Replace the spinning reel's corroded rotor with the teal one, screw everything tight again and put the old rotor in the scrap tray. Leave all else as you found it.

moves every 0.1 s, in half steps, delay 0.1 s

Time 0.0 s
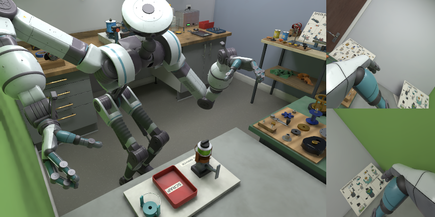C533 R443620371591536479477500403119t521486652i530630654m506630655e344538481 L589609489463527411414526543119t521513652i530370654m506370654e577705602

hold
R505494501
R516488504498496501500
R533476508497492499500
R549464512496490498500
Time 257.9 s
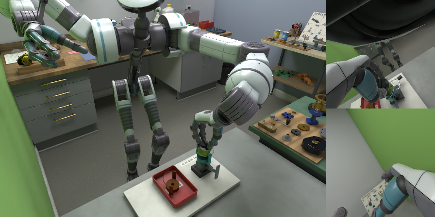C533 R434552407589538474479482404119t521486652i530630654m506630655e334501537 L538638413499600499553500415027t522466653i534419655m509419654e595583487

L500500500501462497500t500502500i500497500m500497500
L501502502501434497500t500505500i500494500m500495500e546508540
L501500502500410500500t500506500i499493500
L504500502499396503500t500503500m500497500
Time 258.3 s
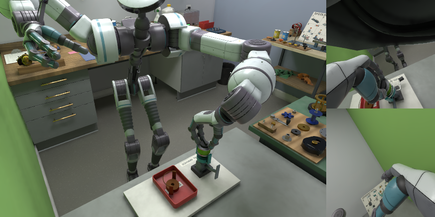C533 R434552407589538474479482404119t521486652i530630654m506630655e334502537 L538638413501600500579499438034t522470653i534415655m509415654e603584494

L504500502499394503500i500499500m500498501e578500593
L502500503499398503500
L501500502498402501500e560478587
Re501506502 L499502503497410502500
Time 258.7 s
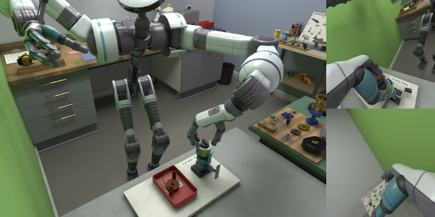C533 R434552407589538474479481404119t521486652i530630654m506630655e334500536 L538638413501600501599499510039t522472653i534412655m509413654e617581512

L499500503497420502500e537460564
Re499506503 L499500503498426501500
L500500500498430501500
L498504501498434501500e510456529
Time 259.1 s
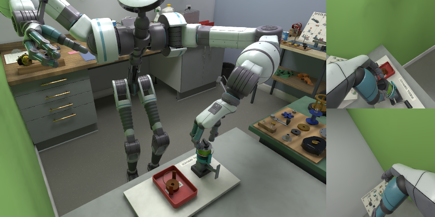C533 R434552407589538474479482404119t521486652i530630654m506630655e334501537 L538638414500600501577499564039t522472653i534413655m509412655e622573522

Re501498502 L500500500498438501500
L498502501498438501500
L499504503499436498500e499504498
Re501500502 L500500500499434498500e501538490
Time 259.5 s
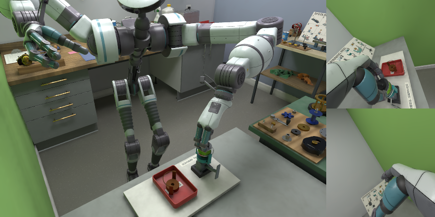C533 R434552407589538474479482404119t521486652i530630654m506630655e334502537 L538638414499600501539500592039t522472653i534413655m509412655e623567524

Re502494499 L500502500499432498500e497568476
L499502498501420497500e483564457
L497504499501408497500
L496502498501402497500
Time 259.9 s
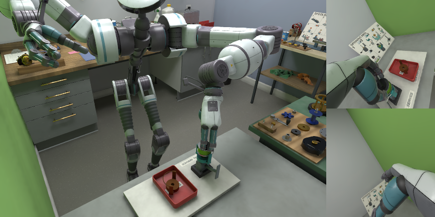C533 R434552407589538474479481404119t521486652i530630654m506630655e335501537 L538638414498600501485499599039t522472653i534413655m509413655e620579516

L496500498501400497500t500499500i500502500m500502500e441492414
L497502499501414495500t500496500i500505500m500501500
L498502501501436495500i500505500m500501500
L500502500502464496500t500496500i500506500
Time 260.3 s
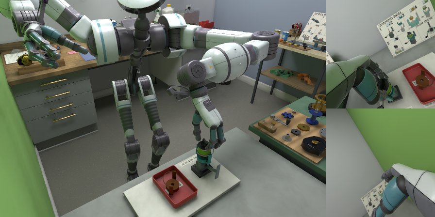C533 R434552407589538474479482404119t521486652i530630654m506630655e335501537 L537638413498600499427499568035t522470653i534416655m509414654e610578502

Lt499497500i499500500
Lt499497500i499500500
Lt500497500
Lt500497500
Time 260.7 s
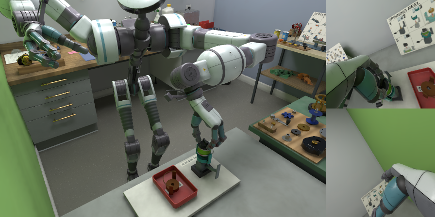C533 R434552407589538474479481404119t521486652i530630654m506630655e334501537 L537638414500600500421500561031t521466653i533416655m509414654e608579500

Lt500501500i500502499m500501500
L500502500500502500500t500495499i500506499m500503499
L500502500500508500500t501488497i499509498m500507498e503492505
L501502502500516500500t502480494i499512497m499509497
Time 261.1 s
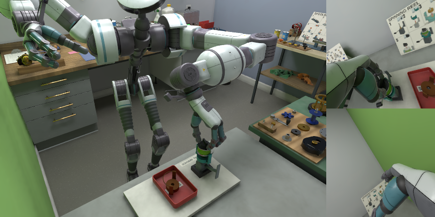C533 R434552407589538474479482404119t521486652i530630654m506630655e334501537 L537638413500600500421500562029t521465653i534416655m509415654e608578500

L501500502500528500500
L501502502501540502500t501481495i498514497m500507498
L503502501499550503500i498514496e535500546
L503502501499554503500
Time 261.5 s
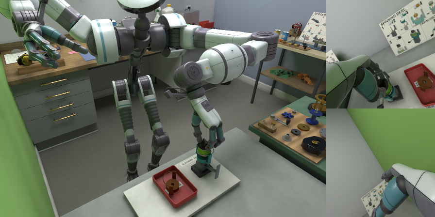C533 R434552407589538474479482404119t521486652i530630654m506630655e334501537 L537638413500600500438500579025t522463652i534416655m508418653e613577507

L503502501499554503500
L503502501499554503500
L503502501499554503500e526506543
L503502501500554500500
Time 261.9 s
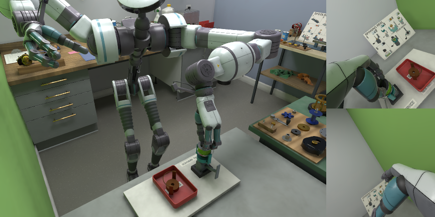C533 R434552407589538474479481404119t521486652i530630654m506630655e334501537 L537638414500600500474500597025t522463653i535417655m509418653e620579516

L503502501500552500500
L503502501499552503500
L503502501500554504500e515504528
L502502499499554503500
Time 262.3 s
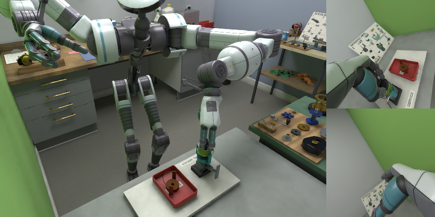C533 R434552407589538474479481404119t521486652i530630654m506630655e334501537 L537638414500600500513500599025t522463653i535417655m509418653e624580523

L502502499501554502500
L502502499501554502500
L502502499501554502500
L502502499501554502500
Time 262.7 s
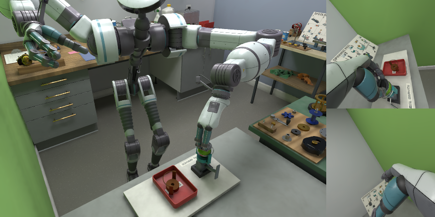C533 R434552407589538474479481404119t521486652i530630654m506630655e334501537 L538638414500600500550500586025t522463653i535416655m509418653e624582524

L502502499501554502500e494518487
L500502500501554502500
L500502500501554502500
L500502500501554502500e482524471
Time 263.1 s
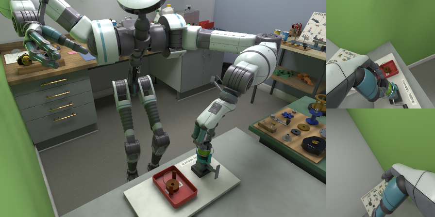C533 R434552407589538474479482404119t521486652i530630654m506630655e334502537 L538638414500600500580500560025t525463653i534417655m509418653e623587521

L499502498500554500500t497482494
L499504498500554500500
L499504498502554499500e472512454
L499502498502554499500t495483494i498510497
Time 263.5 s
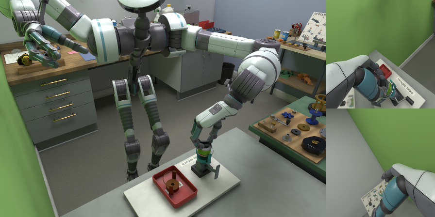C533 R434552407589538474479481404119t521486652i530630654m506630655e335501537 L538638413499600499597501525023t526462653i534419654m508419653e618591513

L497502499502554499500
L499502498502554499500
L499504498502556499500t493483494e461504451
L497504499502556499500
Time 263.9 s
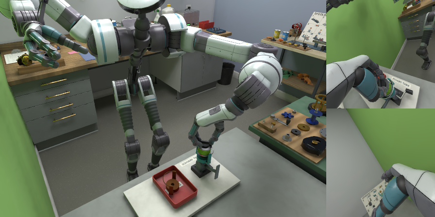C533 R434552407589538474479481404119t521486652i530630654m506630655e335501537 L538638413499600499599501486022t526462652i533419654m508419653e611593504

L497502499502550499500
L497502499503536498500
L498502501502524496500t491483495e479490473
L500500500498490501500
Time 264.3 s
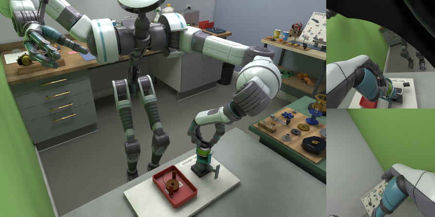C533 R434552407589538474479482404119t521486652i530630654m506630655e335501537 L538638413498600500590501457022t527462652i533419654m508420653e606592497

Lt489483495
L503502501500494500500
hold
hold
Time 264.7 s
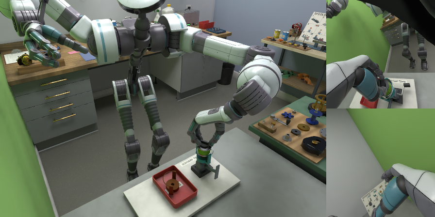C533 R434551407589538473479481404119t521486652i530630654m506630655e334501537 L538637413498600499593502463022t524461653i533420654m508419653e608593500

L499506498502504496500
L499508498503508493500
L499508498501516495500t490484494i499508498
L499508498501524497500
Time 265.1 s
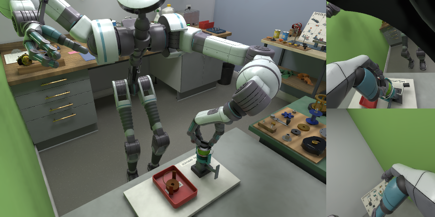C533 R434552407589538474479481404119t521486652i530630654m506630655e334501537 L538637413500600500592500460022t524462653i533420654m508419653e606592498

L499508498501528497500
L499508498501532497500
L499508498501532497500
L499508498501532497500
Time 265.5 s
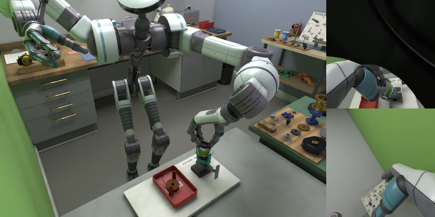C533 R434552407589538474479481404119t521486652i530630654m506630655e335501537 L538637413500600500582500443022t523462653i534420654m508419653e602593493

L499508498501532497500e474494476
L499508498502530499500e475492478
L500508500502520499500
L498508501501510497500
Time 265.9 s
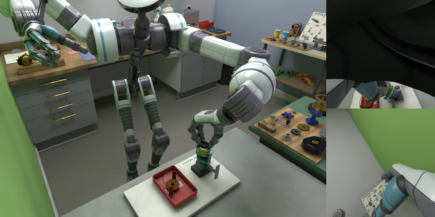C533 R434552407589538474479481404119t521486652i530630654m506630655e335500537 L538637412500600500569500428022t524462653i534420654m508419653e598591489

hold
hold
L500500500500500500500
hold
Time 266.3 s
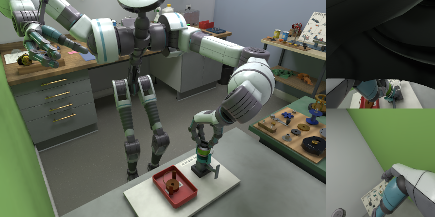C533 R434552407589538474479481404119t521486652i530630654m506630655e335500537 L538637412500600500569500427022t524462653i534420654m508420653e598591489

L500502500
hold
L500500500500500500500
hold
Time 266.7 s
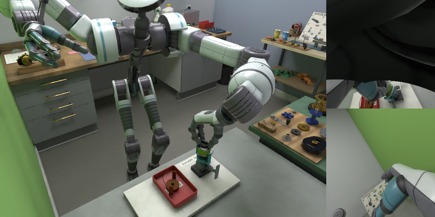C533 R434552407589538474479481404119t521486652i530630654m506630655e335500537 L538637412500600500570500429022t523462652i534419654m508419653e598591490

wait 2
Lt494484495m501505499
Lt496492498i500504499m501502499
Lt500501500i499500500m500500499
Li500499500m500499500
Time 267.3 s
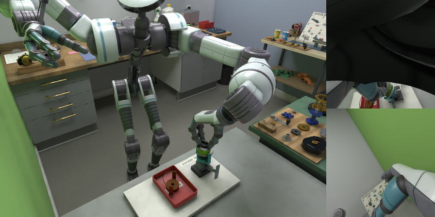C533 R434552407589538474479481404119t521486652i530630654m506630655e335500537 L538637412500600500570500429024t524463653i534418655m508419653e598591490

hold
Lt498500500i500499500m500498501
Lt498501500i500499500m500497500
Lt498506500i500495500m500493500
Lt498509500i500493500m501490501
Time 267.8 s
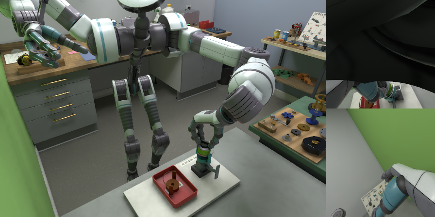C533 R434552407589538474479481404119t521486652i530630654m506630655e335500537 L538637412500600500570500428028t523465653i534417655m508417653e598591490

Lt498509500i500495500m501494501
Lt499504500m501498501
Lm500502500
Lm500501500
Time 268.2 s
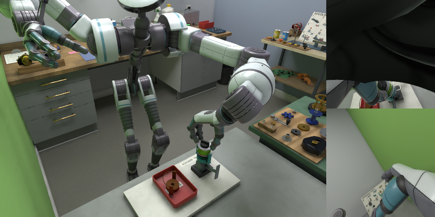C533 R434552407589538474479481404119t521486652i530630654m506630655e335500537 L538637412500600500569500428042t521474653i534411655m509410654e598591489

L500498500500502500500t500503500i500496500m500497500
L501494502500506500500t500501500i500498500m500498500
L499484503500502500500t500504500i500496500m500497500
L499472503498492501500t500501500i500499500m500499500
L500464504496482505500t500504500i500497500m500497500
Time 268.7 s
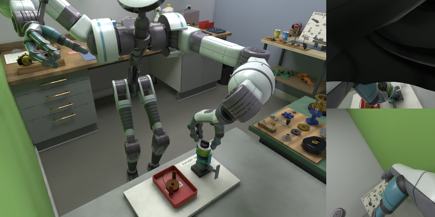C533 R434552407589538474479482404119t521486652i530630654m506630655e335500537 L538635413500600500569500427048t521476653i534408655m509408654e598590490

L501460506494470509500t500501500i500499500m500498500
L502462508490460511500t500504500i500497500m500497500e548492548
L503466510488452514500t500501500i500499500m500499500e559494562
L502470511486448516500t500504500i500497500m500497500
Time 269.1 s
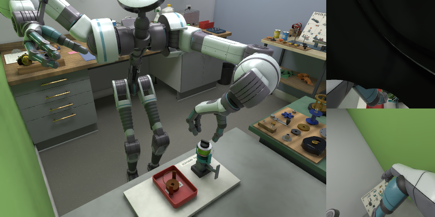C533 R434552407589538474479482404119t521486652i530630654m506630655e334500537 L538627414495600494584500446053t521479653i534405655m509405654e608589500

L500470512487446517500t500501500i500499500m500499500
L500468512487446517500t500504500i500497500m500497500
L500472512487446517500t501500500i500499500m500499500e554506584
L500472512487446517500t500503500i500497500m500497500e549498580
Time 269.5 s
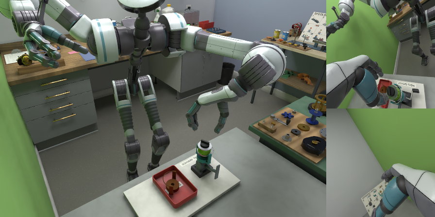C533 R434552407589538474479482404119t521486652i530630654m506630655e335500537 L537620415490598481598507483058t521481653i534403655m509402654e620590516

L500470512487446517500t500500501i500499500m500499500e546496582
L498474513487448517500t500504500i500497500m500497500e541498583
L497470511484448517500t500506500i500494500m500494500
L497476511486450516500t500509500i500491500m500491500
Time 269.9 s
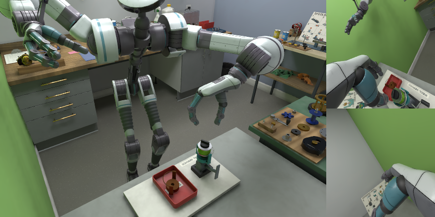C533 R434551407589538474479481404119t521486652i530630654m506630655e335499536 L537614417489594468596518521063t521484653i534401655m509400654e628588532

L499478510488456514500t500511500i500489500m500490500
L498482508490468511500t500510500i500491500m500491500
L498488504493478507500
L498496501495488503500e504486514
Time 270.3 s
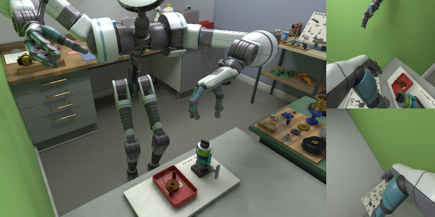C533 R434552407589538474479481404119t521486652i530630654m506630655e335499536 L537609419492591459584528546087t521495653i534388655m509388654e631586541

Re501504502 L500500500498496501500
hold
hold
R500498500
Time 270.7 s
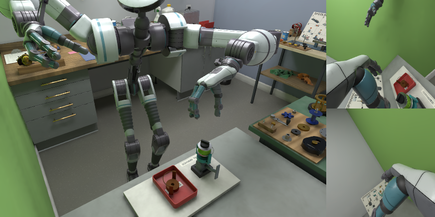C533 R434552407589538474479482404119t521486652i530630654m506630655e335500537 L537609419493590457582530549090t521497653i534387655m509387654e631585541

hold
hold
hold
hold
